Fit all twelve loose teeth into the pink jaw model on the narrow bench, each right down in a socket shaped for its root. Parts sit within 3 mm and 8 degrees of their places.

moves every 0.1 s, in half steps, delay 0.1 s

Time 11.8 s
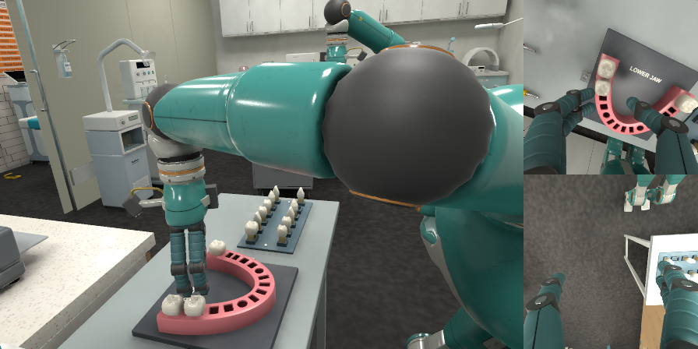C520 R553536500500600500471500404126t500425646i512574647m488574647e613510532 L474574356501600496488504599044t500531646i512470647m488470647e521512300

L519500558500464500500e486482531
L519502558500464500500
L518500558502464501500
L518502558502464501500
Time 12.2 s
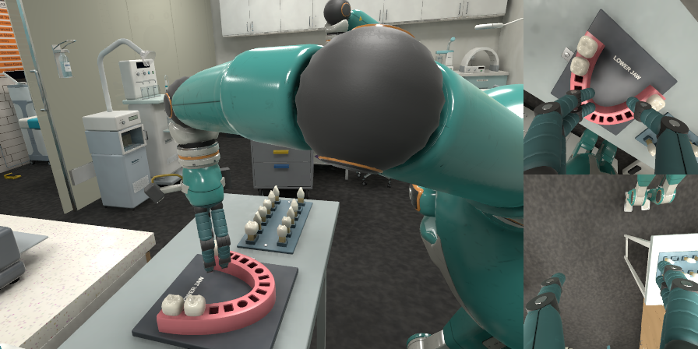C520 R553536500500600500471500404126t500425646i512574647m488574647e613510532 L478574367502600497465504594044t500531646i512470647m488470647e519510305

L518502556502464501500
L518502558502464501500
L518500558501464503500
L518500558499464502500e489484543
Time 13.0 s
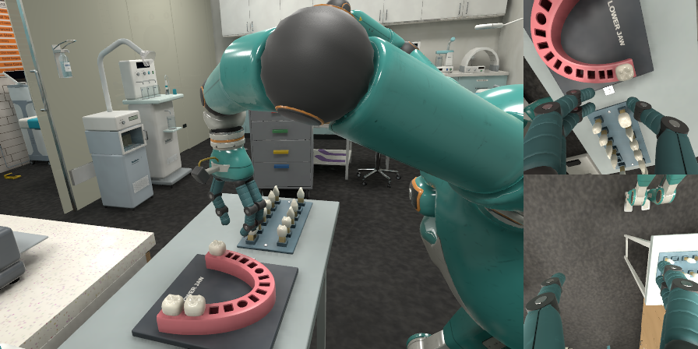C520 R553536500500600500471500404126t500425646i512574647m488574647e613510532 L487575394501600499420501560044t500531646i512470647m488470647e512504325

L518500558502464501500
L518502558500464500500
L517510553499468502500
L515518547499472502500
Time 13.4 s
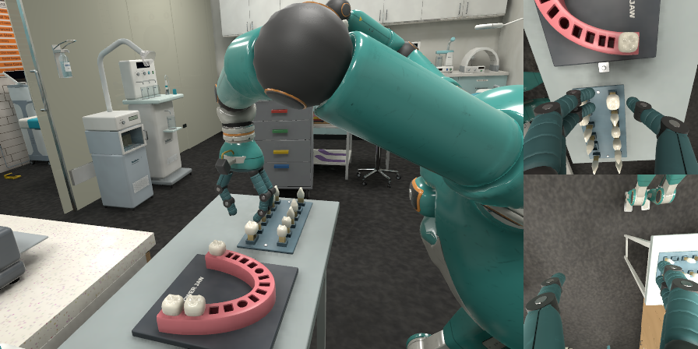C520 R553536500500600500471500404126t500425646i512574647m488574647e613510532 L490575405500600499408501540044t500531646i512470647m488470647e511502333

L511518531502482501500
L505508512502492501500
L501502503
L500500500
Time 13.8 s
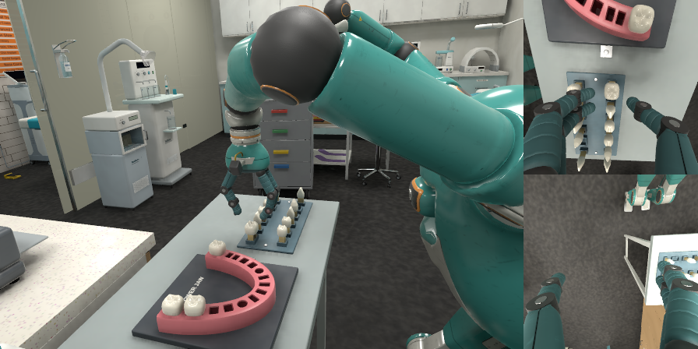C520 R553536500500600500471500404126t500425646i512574647m488574647e613510532 L492578410500600500404500529044t500531646i512470647m488470647e510502339

Lt500498500i500502500m500501500
L498514499t500494500i500506500m500505500
L497536501e494508506
L497546501t500494500i500506500m500505500
L499540502t500494500i500506500m500505500
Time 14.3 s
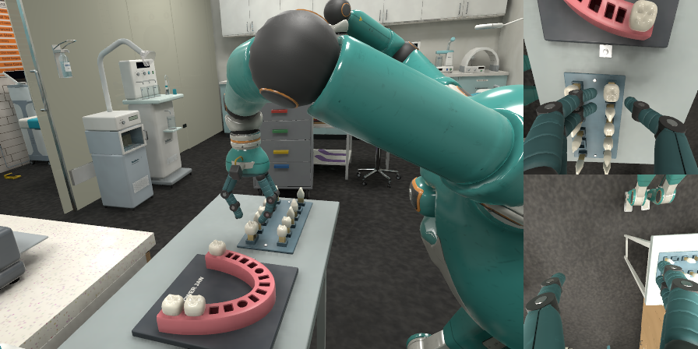C520 R553536500500600500471500404126t500425646i512574647m488574647e614510532 L491583410500600500404500529035t500526646i512475647m488474647e509504341

L500526500t500494500i500506500m500505500
Lt500494500i500506500m500505500
L500502500t500494500i500506500m500505500
L500500500t500499499i500501499m500505500
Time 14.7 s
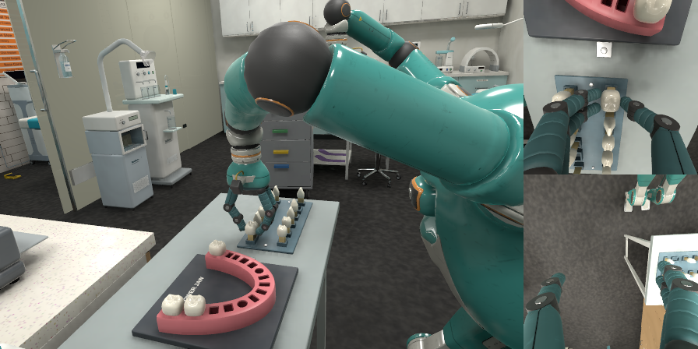C520 R553536500500600500471500404126t500425646i512574647m488574647e614510532 L491587410500600500404500529024t500521646i512480647m488479647e508505341

Lt500500499i500501499m500505500
Lt500496499i500504499m500501500
Lt500492498i500506499m500502499
Lt500491498
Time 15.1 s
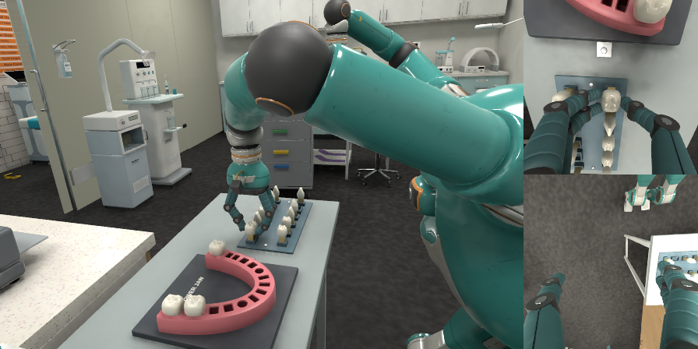C520 R553536500500600500471500404126t500425646i512574647m488574647e614510532 L491587410500600500404500529022t500521646i512480647m488482647e508505341

L500486500t500494498
L500466500
L500450500502494501500i500506498m500503499
L500446500500486500500
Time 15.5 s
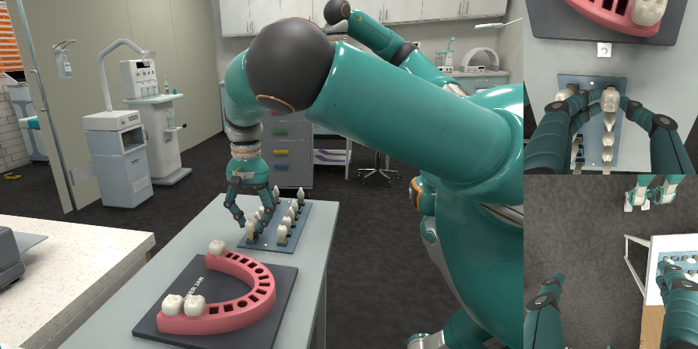C520 R553536500500600500471500404126t500425646i512574647m488574647e614510532 L491584410500600500404500529021t500519646i512480647m488481647e509504340

L499448497500476500500t500494498
L499456497500466500500
L495466488500462500500
L495476477499462497500m500504499e515480486
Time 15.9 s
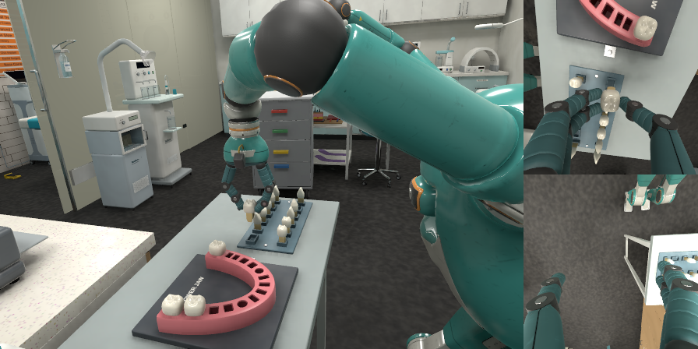C520 R553536500500600500471500404126t500425646i512574647m488574647e614510532 L491572410499600501400499509021t500519646i512481647m488481647e512499338

L491484470499462497500
L489492467500462500500i500506498
L490496463500464500500
L490498463500464500500t500493498
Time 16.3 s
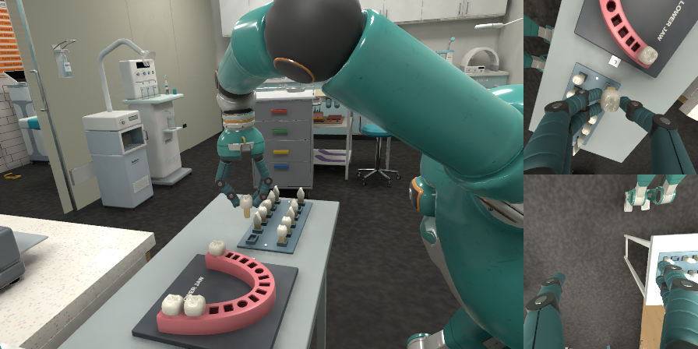C520 R553536500500600500471500404126t500425646i512574647m488574647e613510532 L489569403500600500402500480021t500519646i512481647m488481647e515496333

L490498465498462499500
L490498465498462499500e503508470
L489498463500462500500i500507498e501514465
L489498463500462500500
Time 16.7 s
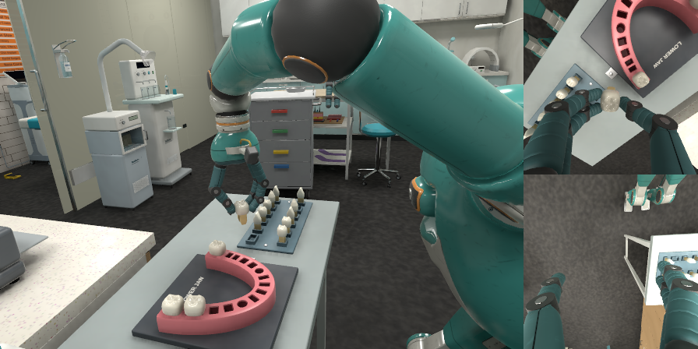C520 R553536500500600500471500404126t500425646i512574647m488574647e613510532 L487569395500600500411500454021t500519646i512481647m488481647e516498326

L490498465500462500500
L490498465500464500500
L491504468500464500500e501516471
L491514470498462499500e498520474
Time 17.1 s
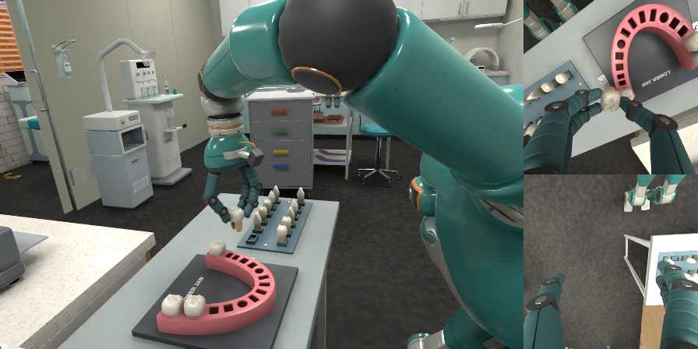C520 R553536500500600500471500404126t500425646i512574647m488574647e613510532 L485568388500600501428500431021t500519646i512481647m488481647e517499320

L492526479498466499500e498514485
L497532489500472500500e498508493
L501526498500482500500
L500512500
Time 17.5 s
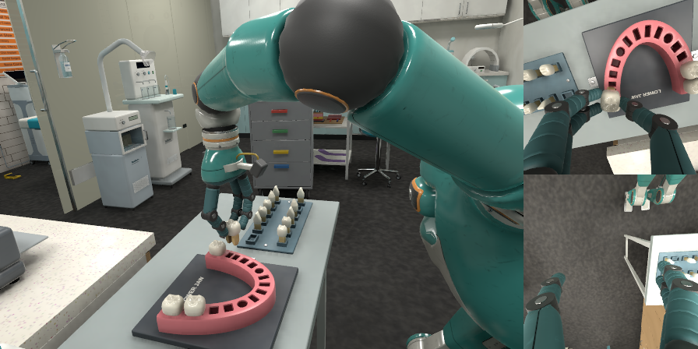C520 R553536500500600500471500404126t500425646i512574647m488574647e613510532 L483573384500600500445500417021t500519646i512481647m488481647e517501318

hold
L500500500
hold
L498502499502496501500
L495504496504492501500
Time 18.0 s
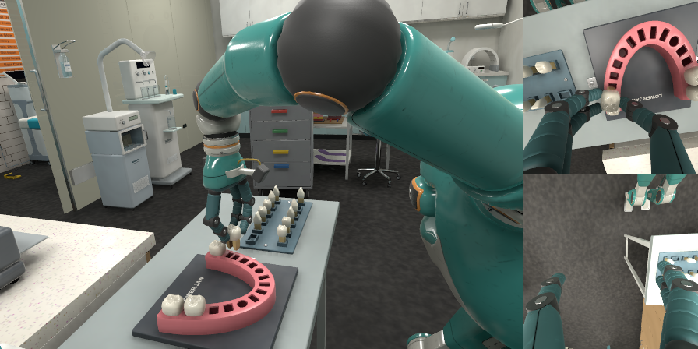C520 R553536500500600500471500404126t500425646i512574647m488574647e613510532 L483575384500600500448500415021t500519646i512481647m488481647e516502317

L495510494
L497514497502498501500
L498518499
L500520500
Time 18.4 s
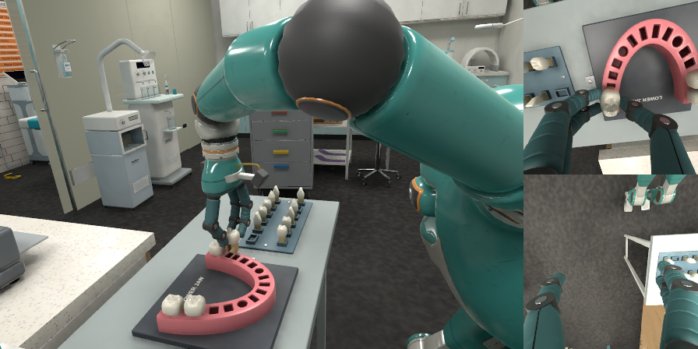C520 R553536500500600500471500404126t500425646i512574647m488574647e613510532 L482577383499600502451502413021t500519646i512481647m488481647e516503316

L502520501
L501520503
L499522502m500505498
L500522500
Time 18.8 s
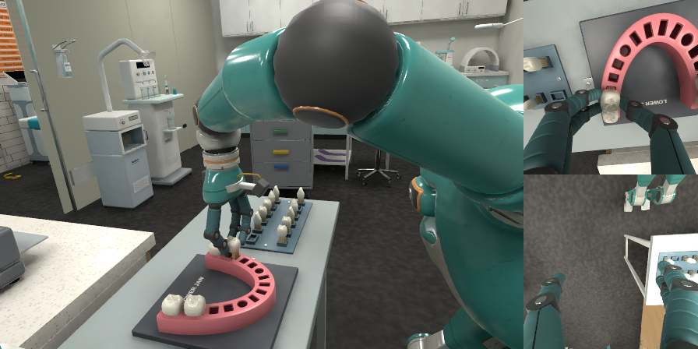C520 R553536500500600500471500404126t500425646i512574647m488574647e613510532 L483581383500600502451502413021t500519646i512481647m488481647e515504317

L500516500
hold
hold
Li500506499m500504499
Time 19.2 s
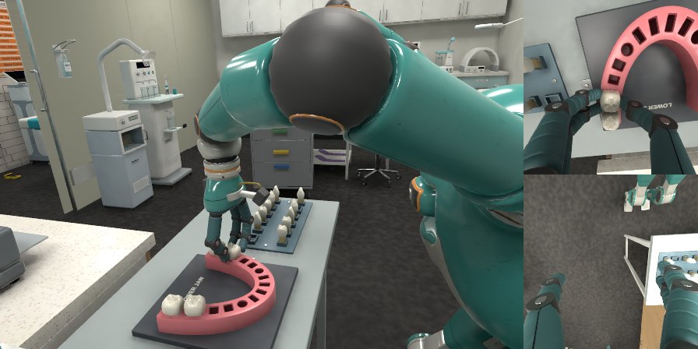C520 R553536500500600500471500404126t500425646i512574647m488574647e613510532 L483584383500600502451502413021t500519646i512481647m488482646e514505317

Lt500497499i500503499m500502499
L500498500t500501500i500499500m500499500
Lt500502500i500498500m500498500
Lt500503500i500497500m500497500
Lt500504500i500496500m500496500
